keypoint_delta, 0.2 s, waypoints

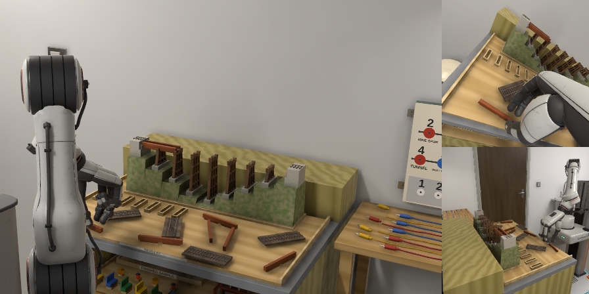R -316 691 1509, 0 100 0, 63 0 78, 17, tips 21 47 176, 33 86 178, 9 86 177, -14 57 94, -30 55 84. Base. Camera 1597, 1 30 95, 100 -3 0

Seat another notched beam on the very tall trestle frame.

R499511500503500503498499496t500501500i500498500m500498500r500500500l500500500 B500500500
